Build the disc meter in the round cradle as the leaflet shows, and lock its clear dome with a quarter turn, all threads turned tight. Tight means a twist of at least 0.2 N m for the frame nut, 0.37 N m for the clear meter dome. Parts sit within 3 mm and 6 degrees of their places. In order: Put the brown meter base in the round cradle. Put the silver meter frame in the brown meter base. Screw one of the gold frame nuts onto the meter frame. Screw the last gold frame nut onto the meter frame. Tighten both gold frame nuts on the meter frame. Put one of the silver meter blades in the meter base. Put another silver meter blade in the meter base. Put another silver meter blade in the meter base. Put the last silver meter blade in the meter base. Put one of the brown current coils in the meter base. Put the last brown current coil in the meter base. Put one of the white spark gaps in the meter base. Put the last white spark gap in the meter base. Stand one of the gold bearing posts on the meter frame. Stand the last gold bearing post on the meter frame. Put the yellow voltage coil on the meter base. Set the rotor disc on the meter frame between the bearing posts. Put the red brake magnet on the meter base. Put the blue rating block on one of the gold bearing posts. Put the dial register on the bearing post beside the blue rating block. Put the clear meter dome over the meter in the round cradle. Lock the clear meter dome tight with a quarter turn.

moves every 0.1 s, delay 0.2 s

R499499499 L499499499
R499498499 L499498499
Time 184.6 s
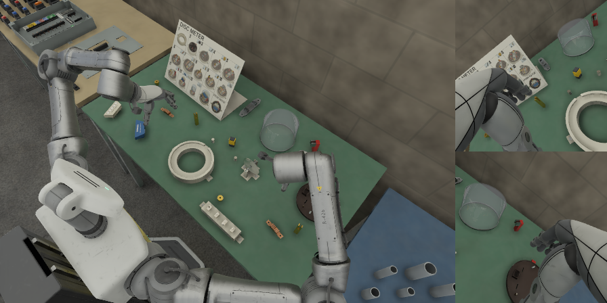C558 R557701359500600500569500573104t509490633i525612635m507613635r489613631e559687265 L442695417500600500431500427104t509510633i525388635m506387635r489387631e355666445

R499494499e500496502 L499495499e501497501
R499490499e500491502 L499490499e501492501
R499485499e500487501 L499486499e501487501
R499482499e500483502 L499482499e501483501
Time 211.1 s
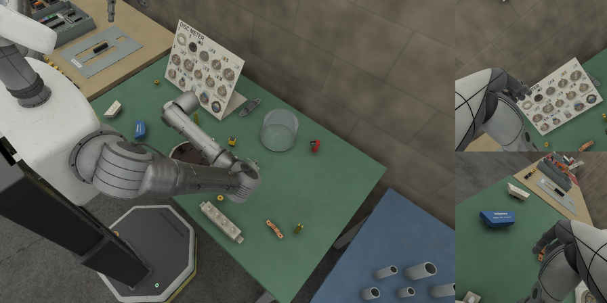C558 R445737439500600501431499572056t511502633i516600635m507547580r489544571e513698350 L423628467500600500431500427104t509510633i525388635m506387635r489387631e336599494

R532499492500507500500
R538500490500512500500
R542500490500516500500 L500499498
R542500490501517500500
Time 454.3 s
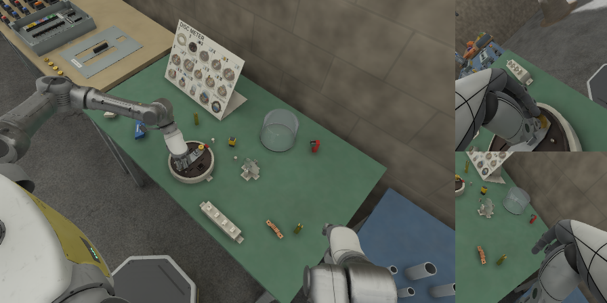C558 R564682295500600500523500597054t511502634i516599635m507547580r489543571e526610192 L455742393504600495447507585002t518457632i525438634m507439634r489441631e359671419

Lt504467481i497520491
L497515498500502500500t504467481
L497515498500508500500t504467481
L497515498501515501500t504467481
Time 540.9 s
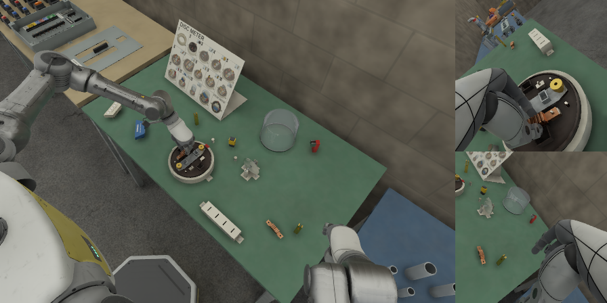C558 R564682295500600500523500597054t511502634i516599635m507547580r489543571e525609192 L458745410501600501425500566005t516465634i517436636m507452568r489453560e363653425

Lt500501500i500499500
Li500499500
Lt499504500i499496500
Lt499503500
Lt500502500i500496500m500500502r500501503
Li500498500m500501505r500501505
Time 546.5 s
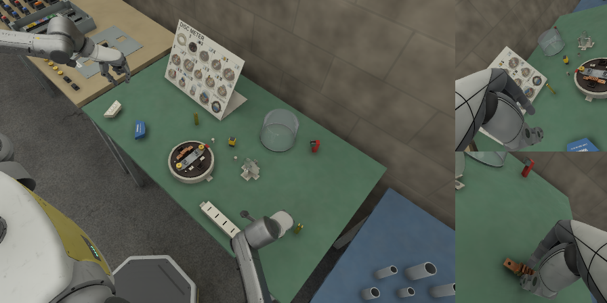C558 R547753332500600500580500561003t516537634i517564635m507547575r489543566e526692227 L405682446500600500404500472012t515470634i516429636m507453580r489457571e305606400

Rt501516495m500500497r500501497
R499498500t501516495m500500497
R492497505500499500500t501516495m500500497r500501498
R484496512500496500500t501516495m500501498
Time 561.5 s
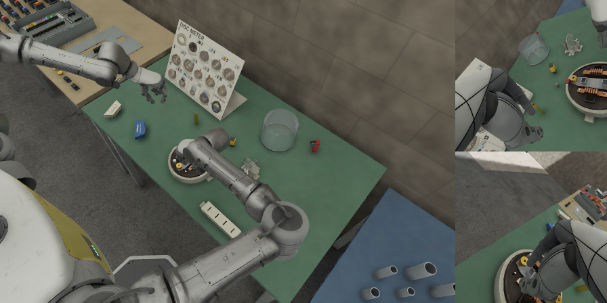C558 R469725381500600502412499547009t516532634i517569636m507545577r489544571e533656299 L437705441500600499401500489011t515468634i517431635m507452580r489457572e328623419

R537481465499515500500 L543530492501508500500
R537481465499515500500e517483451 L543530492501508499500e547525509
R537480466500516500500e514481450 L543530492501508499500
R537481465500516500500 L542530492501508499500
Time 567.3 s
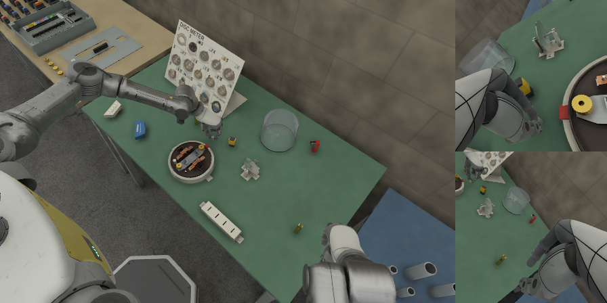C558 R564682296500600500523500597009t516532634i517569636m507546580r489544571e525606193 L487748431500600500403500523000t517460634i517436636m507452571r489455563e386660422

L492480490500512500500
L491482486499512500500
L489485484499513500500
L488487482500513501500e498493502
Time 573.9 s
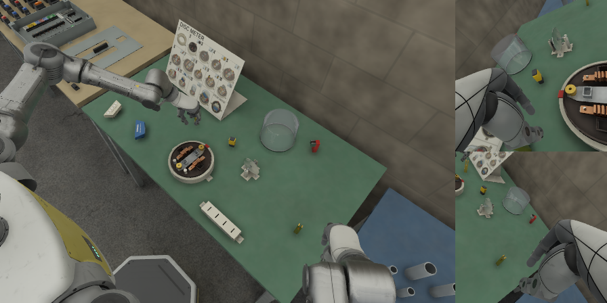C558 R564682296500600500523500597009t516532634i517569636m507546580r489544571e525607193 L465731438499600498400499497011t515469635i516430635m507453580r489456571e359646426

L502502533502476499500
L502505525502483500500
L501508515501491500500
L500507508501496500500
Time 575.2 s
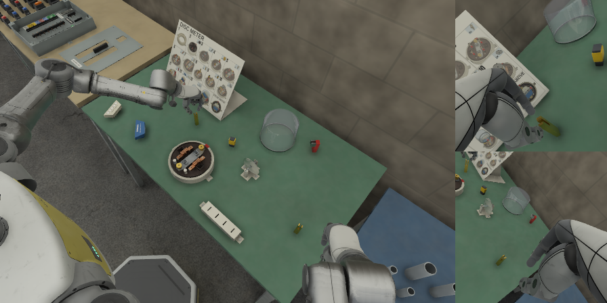C558 R564682296500600500523500597009t516532634i517569636m507546580r489544571e525607193 L467736457500600500412500453011t515469635i516430635m507453580r489456571e362660424

L498512499t500497500i500501500
L499506499t501494500i500504500
L499502500
L499500500t501495500i500504500
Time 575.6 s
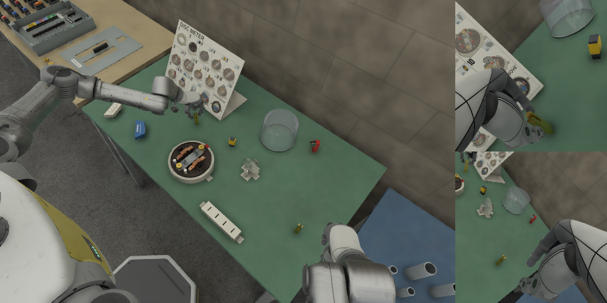C558 R564682296500600500523500597009t516532634i517569636m507546580r489544571e525607193 L467743456500600500412500453011t515468635i516430635m507453580r489456571e363664422

L499501500t501495500i501504500
Lt500499500i500501500
Lt501495498i501505498m500500499r500500499
Lt501491496i501509497m500500496r500500497
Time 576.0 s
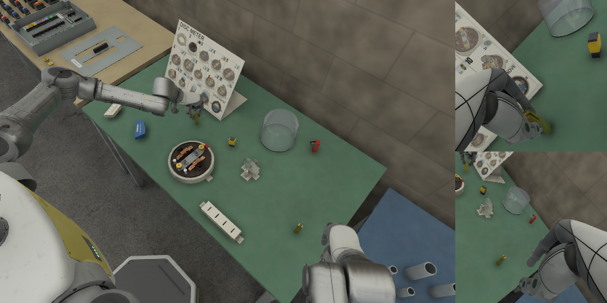C558 R564682296500600500523500597009t516532634i517569636m507546580r489544571e525607193 L467744456500600500412500453004t516463635i517433636m507453580r489456571e363665422

L499498499t501488496i501510497
L499492499t501489496m500500496r500500497
L499486499t501489497i502510497m500500497r500500497
L498489500t501490497m500500497r500500497
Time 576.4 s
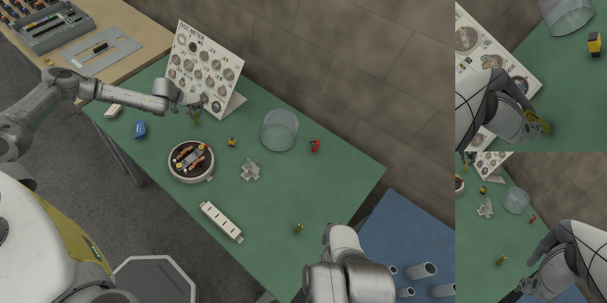C558 R564682296500600500523500597009t516532634i517569636m507546580r489544571e525607193 L467744456500600500412500453002t517462634i517434635m507453577r489456569e363665422

L499495499t501490497m500500497r500500497
hold
Lt501490497m500500497r500499497
L499499500
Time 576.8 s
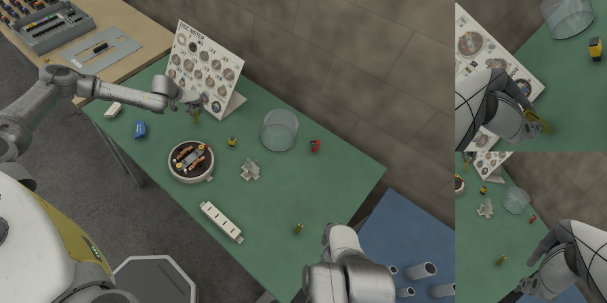C558 R564682296500600500523500597009t516532634i517569636m507546580r489544571e525607193 L467741456500600500412500453002t517461634i517434635m507453573r489456565e363663423

Lt501490497m500500497r500499497
L498495498500501499500
L499489494500503499500t501490497m500499498r500499498
L499485489500508500500
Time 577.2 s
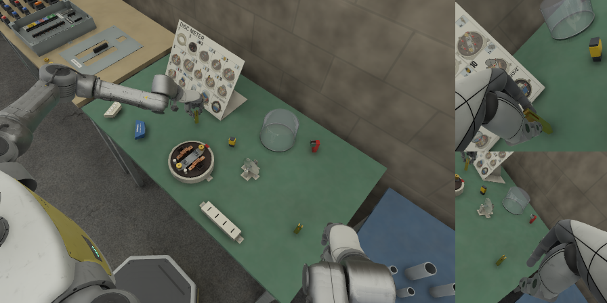C558 R564682296500600500523500597009t516532634i517569636m507546580r489544571e525607193 L467741456500600500412500453002t517461634i517434635m507453570r489455562e363663423

L500484483500514500500
L500485476500520499500e500475506
L501484469500525499500
L501485463499529499500
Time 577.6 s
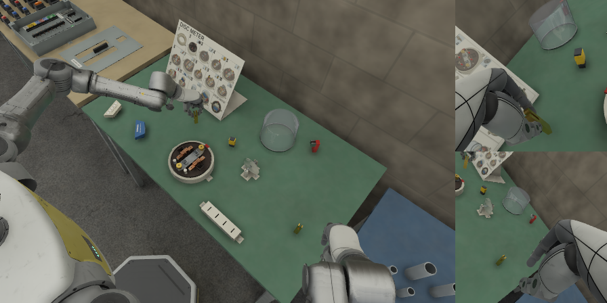C558 R564682296500600500523500597009t516532634i517569636m507546580r489544571e525607193 L468735451501600500405501467003t517461634i517434635m507452568r489454560e361658424

L501486459499532500500
L501487456499533500500
L501488455499534499500
L501490457498532499500
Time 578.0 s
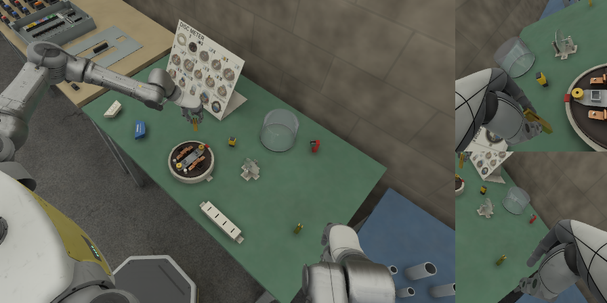C558 R564682296500600500523500597009t516532634i517569636m507546580r489544571e525607193 L468730435502600500401502511003t517461634i517434635m507452568r489454560e362646427

L501493461498529500500
L501496466499525500500
L501500472499520500500
L501504479499513500500
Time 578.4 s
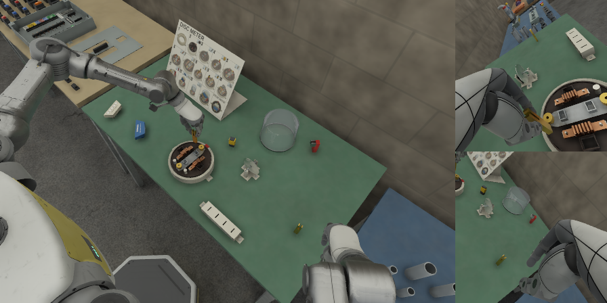C558 R564682296500600500523500597009t516532634i517569636m507546580r489544571e525607193 L469726418503600498415503553003t517461634i517434635m507452568r489454560e366643427

L500508486499507500500
L499507493499504500500
L498503497
hold
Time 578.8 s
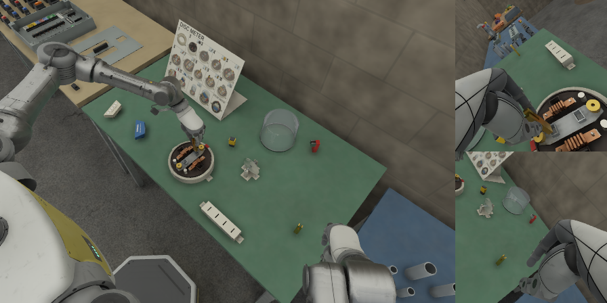C558 R564682296500600500523500597009t516532634i517569636m507546580r489544571e525606193 L470729410502600497425504567003t517461634i517434635m507452568r489454560e370646427

hold
hold
L499500500
L499501500
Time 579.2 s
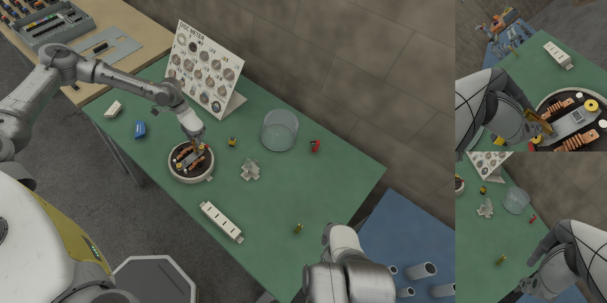C558 R564682296500600500523500597009t516532634i517569636m507546580r489544571e525606193 L470729409502600497426504567003t517461634i517434635m507452568r489454560e371647426

L499502499501499499500
L498503499
L498504500
L499504500500500500500
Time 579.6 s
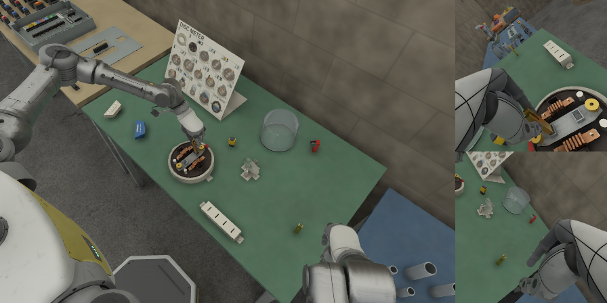C558 R564682296500600500523500597009t516532634i517569636m507546580r489544571e525606193 L470730409503600497426504567003t517461634i517434635m507452568r489454560e371648426

L499504499
L498504499
L498504500
L499503500
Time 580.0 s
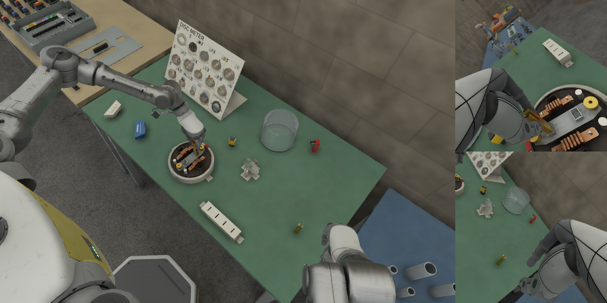C558 R564682296500600500523500597009t516532634i517569636m507546580r489544571e525606193 L470733409503600497426504567003t517461634i517434635m507452568r489454560e371649426

L499502499
hold
hold
hold
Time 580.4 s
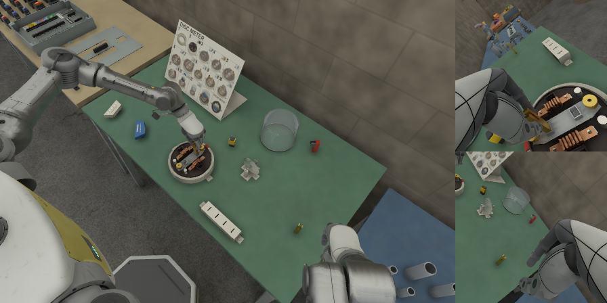C558 R564682296500600500523500597009t516532634i517569636m507546580r489544571e525606193 L470734409503600497426504567003t517461634i517434635m507452568r489454560e371650426

L499500500t501495499i500505499
Lt500501500i500501500
Li500499500
hold
Lt500500499i500499500
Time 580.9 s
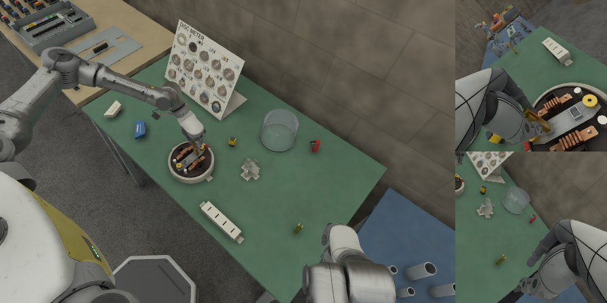C558 R564682296500600500523500597009t516532634i517569636m507546580r489544571e525606193 L470734409503600497426504567004t516463634i517433635m507452568r489454560e371650426

Lt500501500i500499500
Lt499504500i500496500
hold
Lt499504500i499498500m500500502r500501503
Lm500500506r500501506
R499503503500498500500t500499501i500501500 L498494500t500502500m500500506r500503507
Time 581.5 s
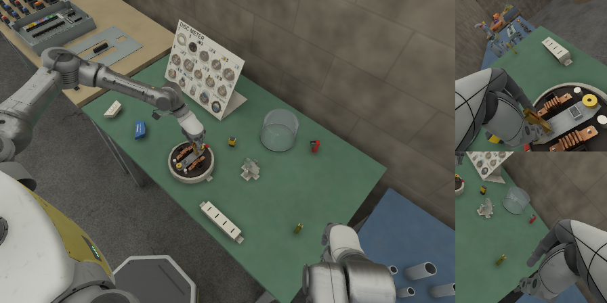C558 R564682296500600500523500597009t516532634i517569636m507546580r489544571e525606193 L470734409503600497426504567010t516466634i517429635m507452568r489454560e371650426

R499512510500496500500 L498484500m500503505r500501506e501489502
R500522518500489500500t500499500 L499477500m500501505r500501505
R502531525500479500500i499500500e527524530 L499476500m499500505
R503538529500472500500e530530538 L494478502500499500500r500500502
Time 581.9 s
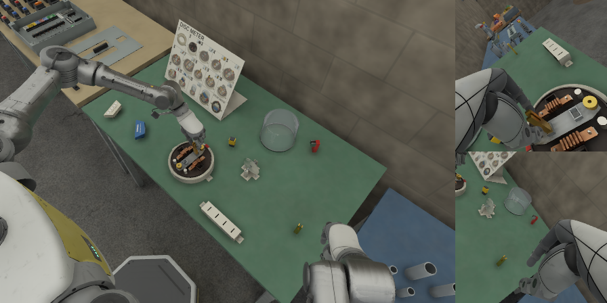C558 R564684297500600500520500598011t515531635i517570636m507546580r489544571e527608195 L470731409503600498426504567012t515469634i516429635m507453575r489457567e371648426

R503541532500469500500e530537544 L487479506500497500500
R501542533500468499500e528541550 L478478512500493500500m500500501
R501542533500467499500 L470475515500488500500m500500501
R500541531500467499500 L465473517500484501500
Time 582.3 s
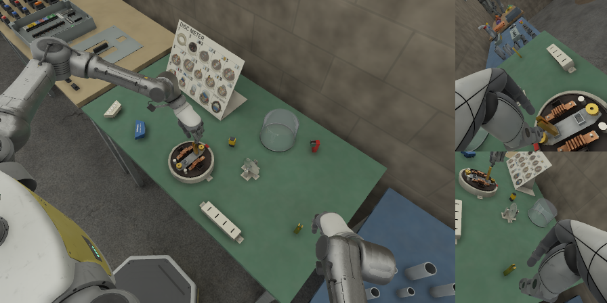C558 R566701310499600500483500598011t515531634i516570636m507547580r489544571e539621210 L468722411503600498424503565012t515469634i516429635m506453579r489457571e366641427

R500541529501469499500 L463472519500483501500
R501539526501472499500 L463473519499482501500
R501534521500476499500 L464474519500482500500e461474489
R501527514499483499500 L464474519500483500500
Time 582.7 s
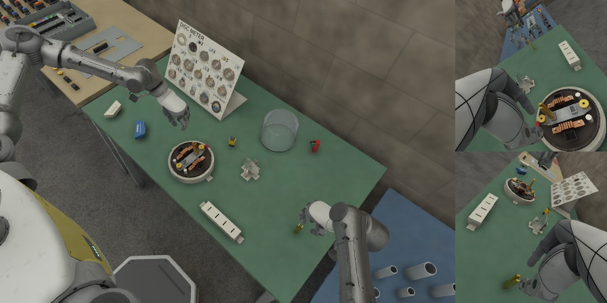C558 R567719323499600500439500579011t515531634i516570636m507546580r489544571e547640232 L454711418502600499412503547012t515469634i516429635m507453580r489457571e349631426

R500520508500491499500 L463473518500483501500
R500512503500497499500 L462474518500482501500
R500505500 L463474518500482501500
L464474518500482501500
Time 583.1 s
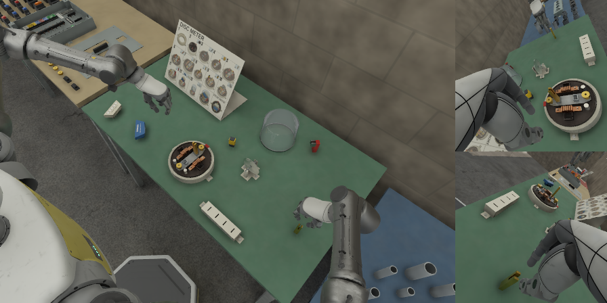C558 R567732331499600500420499560011t515531634i516570636m507546580r489544571e547652248 L439700427502600500403502522012t515469634i516429635m507453580r489457571e331620420

L464475520500482501500
L464477520500483501500
L464479519499483501500
L467482516500486501500
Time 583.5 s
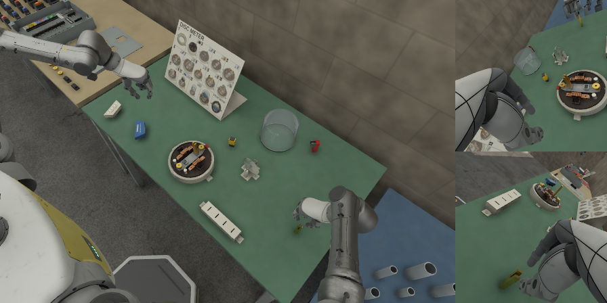C558 R567733331500600500420500560011t515531634i516570636m507546580r489544571e547653250 L423689436501600500400501495012t515469634i516429635m507453580r489457571e316612410

L472486514500490501500
L479493511500493501500
L485501507
L491504504
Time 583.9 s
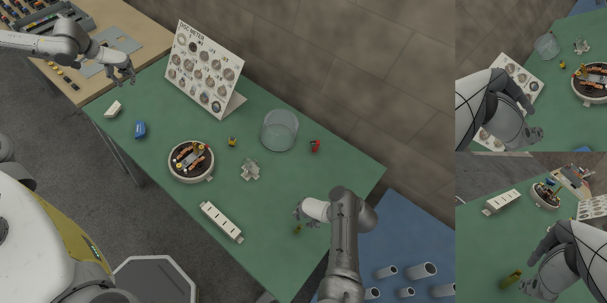C558 R568733331500600500420500560011t515531634i516570636m507546580r489544571e547653250 L409681443500600500403500474012t515469634i516429635m507453580r489457571e307606402

R499499499
hold
hold
hold
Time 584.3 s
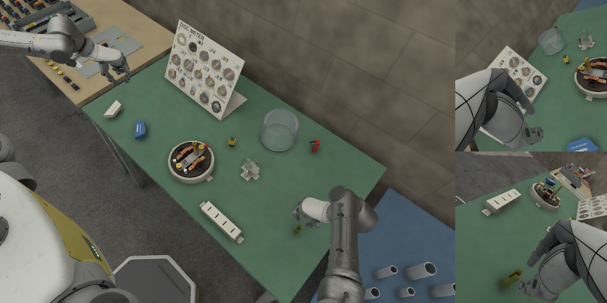C558 R568733331500600500420500560011t515531634i516570636m507546580r489544571e547653250 L404682446500600500404500471012t515469634i516429635m507453580r489457571e305606400

hold
R500499498
R501499498 L501499498
hold
hold
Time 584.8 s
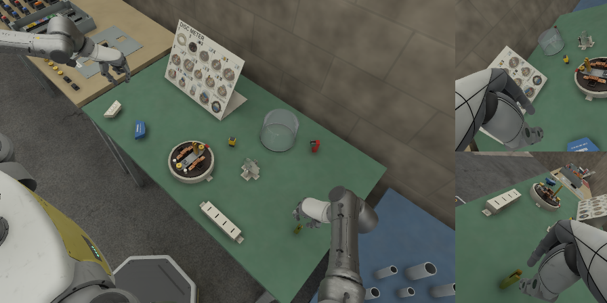C558 R568733331500600500420500560011t515531634i516570636m507546580r489544571e547653249 L405682446500600500404500471012t515469634i516429635m507453580r489457571e305606400

hold
R498506497e499502504
R497514495e498504503
R497518495500499500500
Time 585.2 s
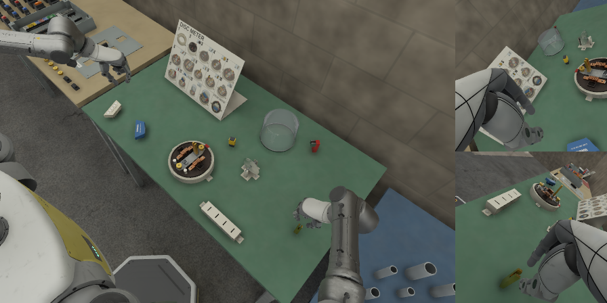C558 R568734331500600500420500560011t515531634i516570636m507546580r489544571e547653249 L405682446500600500404500472012t515469634i516429635m507453580r489457571e305606400

R498518497
R498515499
R499512499t500501500i500498500
R499507498t501504500i501494500
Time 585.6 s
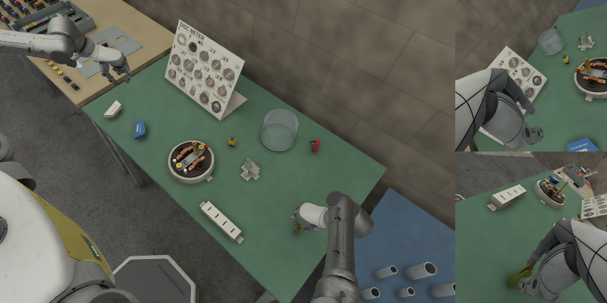C558 R567741329500600500420500559011t515531634i516570636m507546580r489544571e546656251 L405682446500600500404500472012t515469634i516429635m507453580r489457571e306605400

hold
R499500499t501504500i501494500
R500500499t501504500i501494500
Rt500501500i500497499
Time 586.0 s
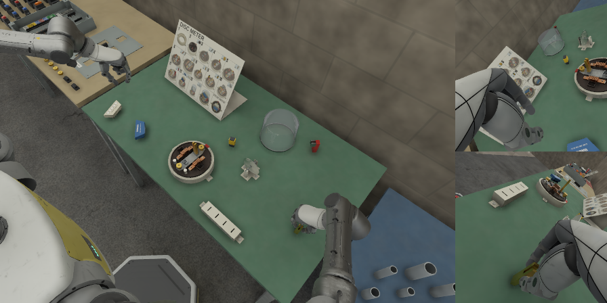C558 R567744329500600500420500559005t516534634i517565636m507547580r489544571e546658251 L405682446500600500404500472012t515469634i516429635m507453580r489457571e306605400

R500501499t500505498i500494497m500500499r500500499
R499500499t501509497i502490496m500500497r500500497
R499498499t501512496i502490496m500500496
R500492499t501511497r500500497
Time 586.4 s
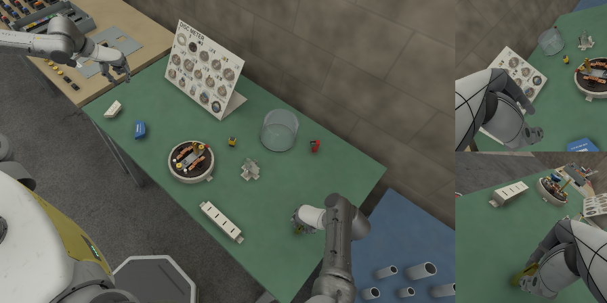C558 R567745329500600500420500559004t516535634i517563635m507547579r489544571e545658252 L405682446500600500404500472012t515469634i516429635m507453580r489457571e306605400

R500486499t501511497i501490497m500500497r500500497
R499489499t501510497m500500497r500500497
R499495499t501510497m500500497r500500497
Rt501510497m500500497r500501497
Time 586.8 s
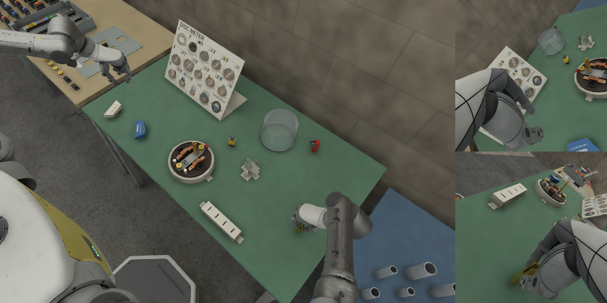C558 R567741329500600500420500559003t516536634i517563635m507547575r489544566e546657251 L405682446500600500404500472012t515469634i516429635m507453580r489457571e306605400

hold
R498499500t501510497m500500497r500501497
R490497504
R481496510t501510497m500501497r500501498
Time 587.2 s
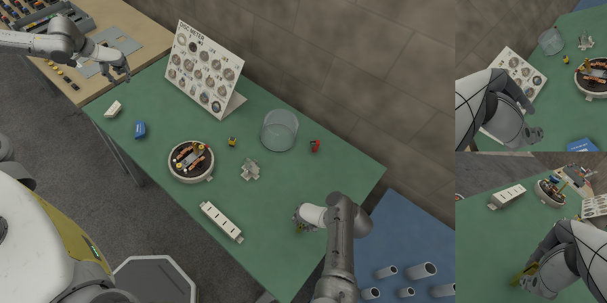C558 R567741329500600500420500559003t516536634i517563635m507547572r489545563e546656250 L405682446500600500404500472012t515469634i516429635m507453580r489457571e306605400

R471494517500501500500e501496504
R463493523501502500500e501495505
R458492526501502500500e501496508
R455491527501502501500t501510497m500501499r500501499
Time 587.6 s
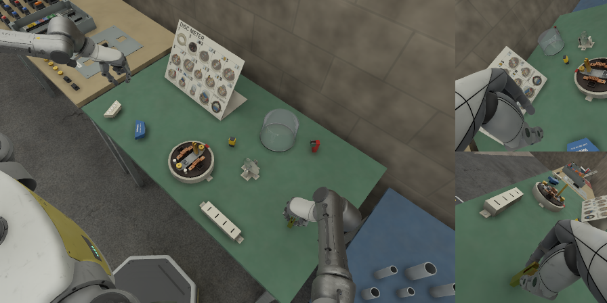C558 R558740335500600500420500560004t516536634i517563635m507548569r489546561e546655250 L405682446500600500404500472012t515469634i516429635m507453580r489457571e306605400

R454491527501502501500t501510497
R455491528501502500500t501510497
R455492527500502500500t501510497e499499520
R455492528501502501500t501510497e499498523
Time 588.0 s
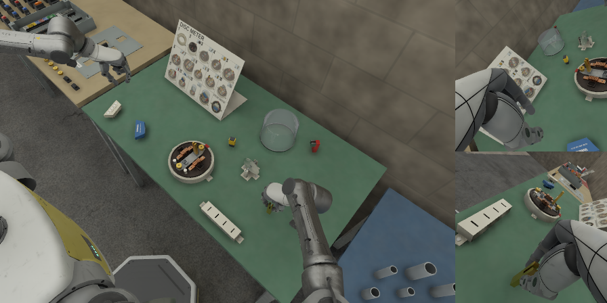C558 R539736347500600500422500563004t516536634i517563635m507549568r489547560e546654253 L405682446500600500404500472012t515469634i516429635m507453580r489457571e306605400

R455491528501502501500t501510497
R454492527501502501500t501510497
R455492527501502500500t501510497
R456491527501502500500t501510497
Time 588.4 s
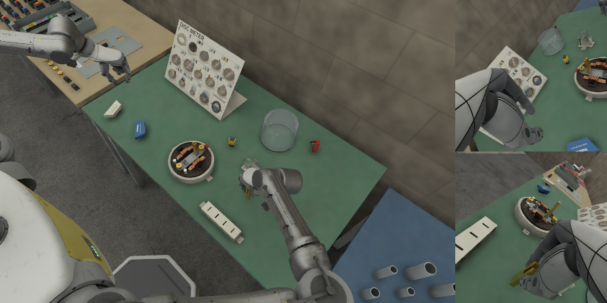C558 R519733360499600500424499565004t516536634i517563635m507549568r489547560e546653262 L405682446500600500404500472012t515469634i516429635m507453580r489457571e306606400

R456491526501502501500t501510497e492502531
R455491527501502501500t501510497e490502534
R455492527501503500500t501510497
R455492527501503500500t501510497
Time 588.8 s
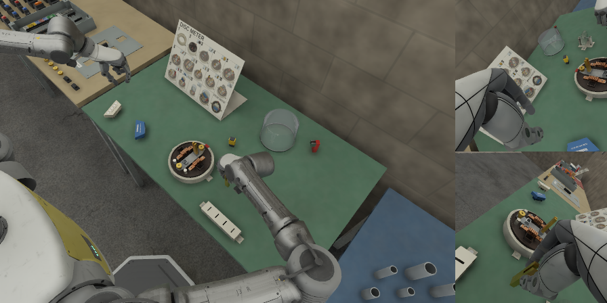C558 R500730372499600501426499567004t516536634i517563635m507549568r489547560e544654274 L405682446500600500404500472012t515469634i516429635m507453580r489457571e306605400

R456493526t501510497
R456493526501502501500t501510497
R457494526t501510497
R459497525501502500500t501510497
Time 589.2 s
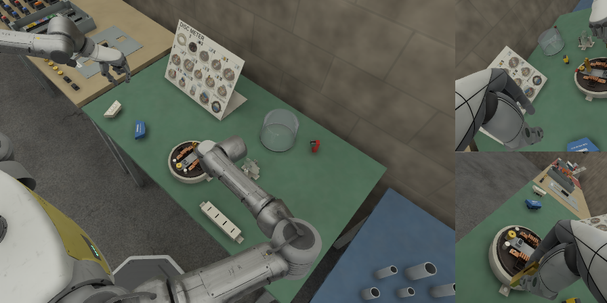C558 R480727385499600501428498570004t516536634i517563635m507549568r489547560e538656289 L405682446500600500404500472012t515469634i516429635m507453580r489457571e306605400

R464500521t501510497
R471503517501501500500t501510497e481507524
R480506511t501510497
R489508506t501510497
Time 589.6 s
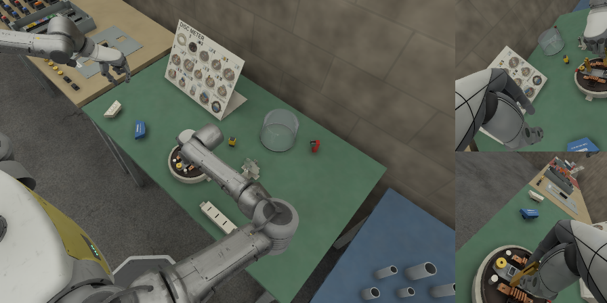C558 R464727396498600501430498571004t516536634i517563635m507549568r489547560e529661303 L405682446500600500404500472012t515469634i516429635m507453580r489457571e306605400

R495505501t501510497
Rt501510497
R500499498t501510497
Rt500510497
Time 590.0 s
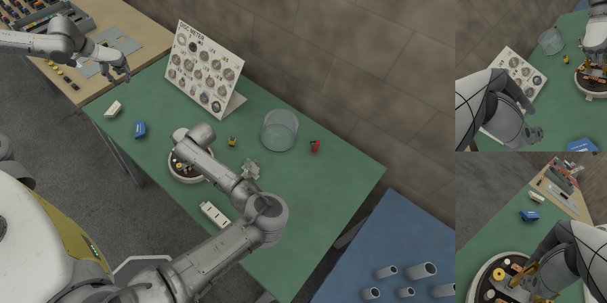C558 R459730399498600501430498572004t516536634i517563635m507549568r489547560e524663307 L405682446500600500404500472012t515469634i516429635m507453580r489457571e306605400

Rt500510497
Rt500510497
R500499498t500510497
R500501498501500501500t500510497
R500502498t500510497
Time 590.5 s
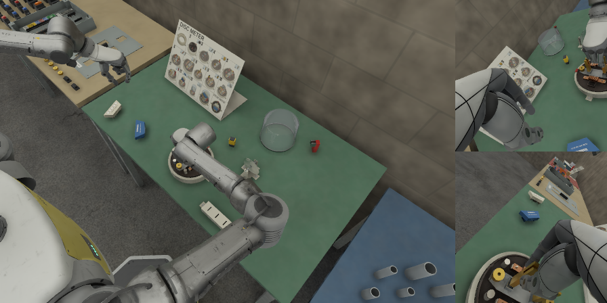C558 R459730399498600502430498571004t516536634i517563635m507549568r489547560e524663307 L405682446500600500404500472012t515469634i516429635m507453580r489457571e306605400

R500503498501500500500t500510497
R500503498t500510497
R500504498t500510497
R500504499t500510497
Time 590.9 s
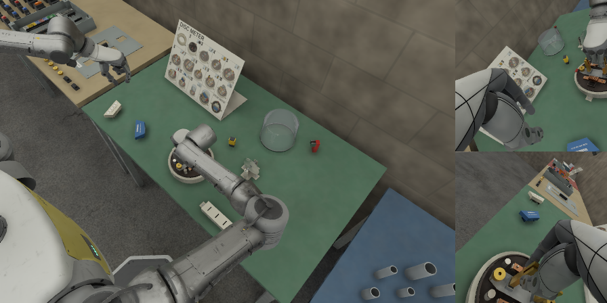C558 R459731399497600503430496571004t516536634i517563635m507549568r489547560e524665306 L405682446500600500404500472012t515469634i516429635m507453580r489457571e306605400

R500503499t500510497
R500503498t500510497
R500504498t500510497
Rt500510497
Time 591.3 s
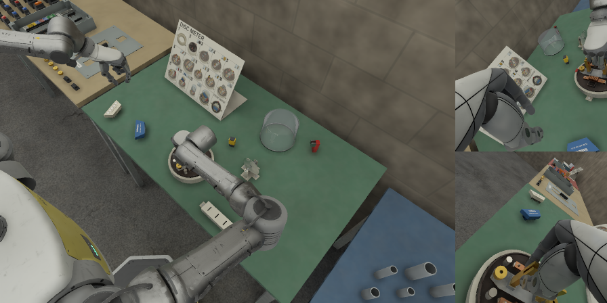C558 R459733399497600503430496571004t516536634i517563635m507549568r489547560e524666306 L405682446500600500404500472012t515469634i516429635m507453580r489457571e306605400

R499500498t500510497
Rt500510497
Rt500510497
Rt500510497
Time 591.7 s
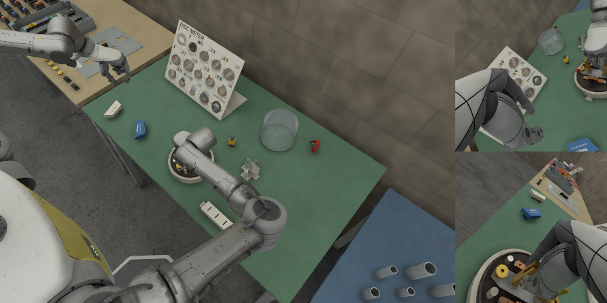C558 R459734399498600503430496571004t516536634i517563635m507549568r489547560e523667306 L405682446500600500404500472012t515469634i516429635m507453580r489457571e306605400

R500501499t500505499i501495499
Rt500500501i500499500
R500500498t500499500i500501500
hold
